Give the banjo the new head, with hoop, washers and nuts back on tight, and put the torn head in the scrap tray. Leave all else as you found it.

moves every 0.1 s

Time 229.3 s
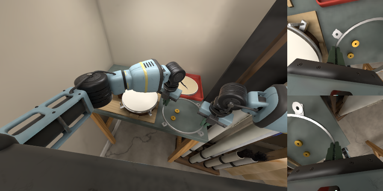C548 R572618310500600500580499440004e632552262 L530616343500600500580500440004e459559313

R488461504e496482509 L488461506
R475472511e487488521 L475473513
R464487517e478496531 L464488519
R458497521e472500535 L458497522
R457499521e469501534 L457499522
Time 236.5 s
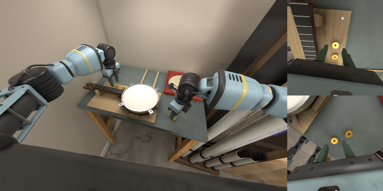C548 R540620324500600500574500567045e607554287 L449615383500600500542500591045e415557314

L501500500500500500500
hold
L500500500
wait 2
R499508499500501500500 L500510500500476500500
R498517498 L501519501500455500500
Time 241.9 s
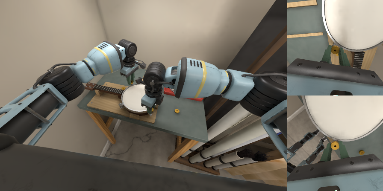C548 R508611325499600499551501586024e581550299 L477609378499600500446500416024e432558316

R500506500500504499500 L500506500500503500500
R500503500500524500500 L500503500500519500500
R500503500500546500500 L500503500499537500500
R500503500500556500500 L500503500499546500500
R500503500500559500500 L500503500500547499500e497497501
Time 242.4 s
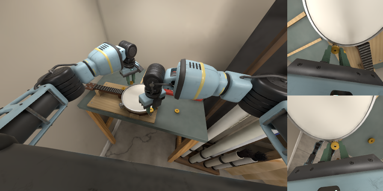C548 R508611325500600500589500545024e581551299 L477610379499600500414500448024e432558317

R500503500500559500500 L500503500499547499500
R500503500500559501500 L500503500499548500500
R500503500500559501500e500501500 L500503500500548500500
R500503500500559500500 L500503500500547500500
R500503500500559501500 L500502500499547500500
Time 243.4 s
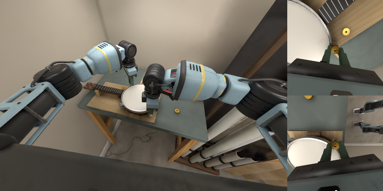C548 R508611325500600501485501401024e581554299 L477610379500600501466499594024e431556317

R500502500500559501500 L500502500499547500500
R500502500500560500500 L499502500499547500500
R500502501499560500500e499503500 L499502500499548499500e499497500
R500502501499559501500 L499502500499548499500
R500502501500559500500 L499502500499547500500
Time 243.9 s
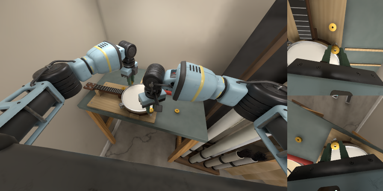C548 R508612325500600500405500469024e580556299 L477610379501600500551499586024e431555317

R500502501500559500500 L499502500500546500500
R500502501500559500500 L499502500500547500500
R500502501500559500500 L499502500499547500500e501497501
R500502501500559500500 L500502500499547500500
R500502501500559500500 L500502501500547500500
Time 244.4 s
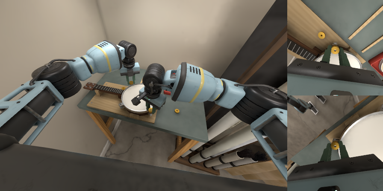C548 R508611325500600500422501562024e580560298 L477610378500600500597500524024e431554317

R500502500500559500500 L500501501500547500500
R500502500500556500500e501504499 L499501500499544500500
R500501500500535500500 L500501500500527500500
R500501500500513500500 L500501500500510500500
hold
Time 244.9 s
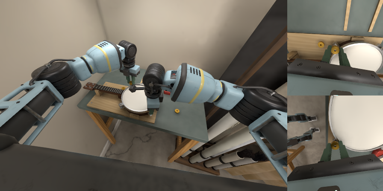C548 R508611325500600500495501600024e580561298 L477610378500600500590500457024e431554317

hold
R500502500500476500510 L500501501500475500510
R500501500500451500507 L500501501500451500507e501499500
R500500500500442500500 L500501500500442500500
R500499501500442500500 L500499500500442501500
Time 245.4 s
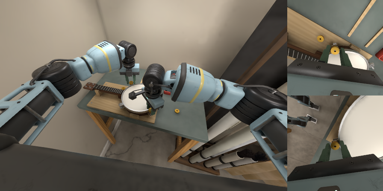C548 R508612325500600499442501582031e580560298 L477610378500600500599500513031e431554317

R500500500500442500500 L500500499500442501500
R500499500500442500500 L500499500501442500500e498499501
R500499500500442500500 L500499500500442500500
R500499500500442500500 L500499500500442500500
R500499500500442500500 L501500499500442501500
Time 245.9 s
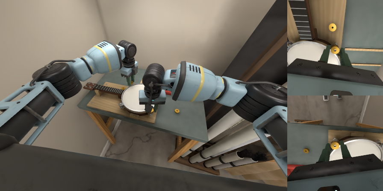C548 R508611325501600500401501486031e580556299 L478610378501600500534500594031e431555317

R500499500500442500500 L500499500500441501500e500500500
R500500500500441500500 L500500500500441500500
R500500500500441500500 L500500500500442500500
R500500500500442500500 L500500500500442500500
R500500500500442500500 L500500500500442501500e501499499
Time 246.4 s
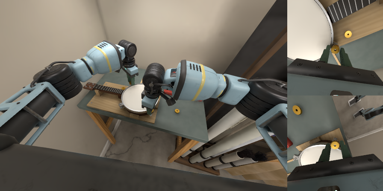C548 R508611325501600500457501410031e581554299 L478609378500600500440500580031e431556317

R500500500500442500500 L500501500500442501500
R500500501500442500500 L500500500501442500500
R500501500500442500500 L500501499500442500500
R500500500500442500500 L500499500500442500500
R500500500500442500500 L500500500500441501500e502500500
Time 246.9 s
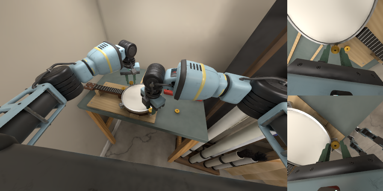C548 R508611325500600501569501428031e581553299 L478610378500600500404500473031e432558316

R500500500500442500500 L500501500500441501500
R500500500500442500500 L500500500500442500500
R500500500500441500500 L500501500500442500500
R500500500500441499500 L500500500501442500500e500502500
R500500500500442499500 L501500500501442501500
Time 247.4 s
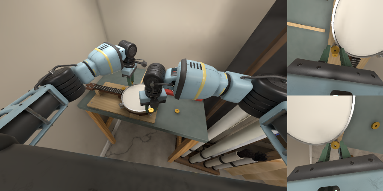C548 R508611325500600500596500529031e581551299 L478610378500600500481500402031e432559316

R500500500500442500500 L500500500500442501500
R500501500500450500489 L500501499500450500489
R500500500500491500500 L500500500500490500500e498499500
R500500500500534500500 L500500500500534500500
R500500500500554500500e501499500 L500500499500555500500
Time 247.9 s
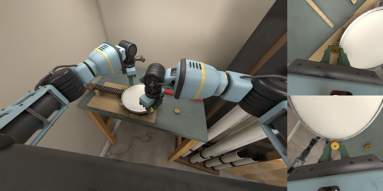C548 R508611325500600500578500563025e581551299 L477610378499600500520500402025e433559316

R500500500500558500494 L500500500499559499500
R499500500500559500500 L500500500499559499494
R499500500500559500500 L500500500500558500500e498495501
R499500500500559500500 L500500500500558500500
R499500500500558501500 L500500500500559499500
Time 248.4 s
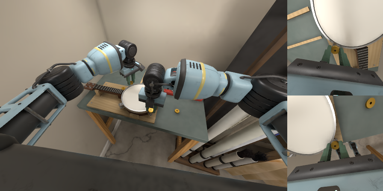C548 R508611325500600500591500458025e581552299 L477610378499600500422500438025e432557316

R499500500500558501500 L500500500500559499500
R499500500500559500500 L500500500499559500500
R499500500500559500500 L500500500499558500500e500495500
R499500500500558501500 L500500500500558499500
R499500500500558501500 L500500500500559499500
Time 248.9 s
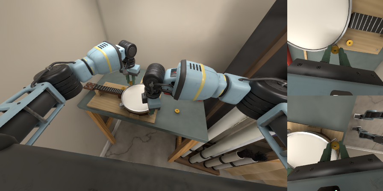C548 R508611325500600500515500401025e581554299 L477610378500600500405499532025e431556317

R499500500500559500500 L501500500499559499500
R499500501500559500500 L501500500499558500500e501495499
R499500501500558500500 L501500500500558499500
R499500501501558500500 L501500500500559499500
R499500501501559500500e500502500 L501500500499559500500
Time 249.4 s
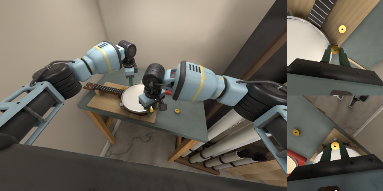C548 R508611325501600500413501451025e580556299 L477610378500600501496499600025e431555317

R500500501501559501500 L501500500499559500500
R500500501500558501500 L501500499500559499500
R500500501500558500500 L501500499500558499500e499496501
R500500501500559500500 L501500499499558500500
R500500501500559500500 L501500499499559500500
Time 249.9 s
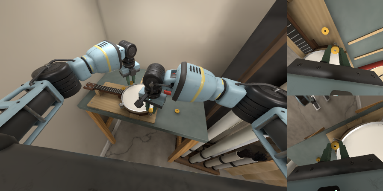C548 R508611325500600499417501555025e580559298 L477610378500600500587500549025e431554317

R500500501500559500500 L500500499499559499500
R500500500500559500500 L500500499499559499500
R500500500500554500500 L500500499499554500500e500496500
R500500500500534500500 L500500499500534500500
R500500500500512500500
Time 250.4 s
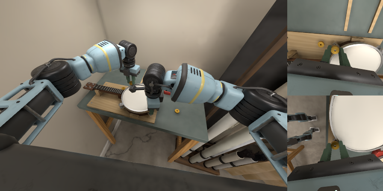C548 R508611324500600499493501600025e580562298 L478610378500600500592500460025e431553317

L500500499499502500500
hold
hold
R500500500500476500510 L500500499500475500510
R500500500500451500506 L500500499500451500506
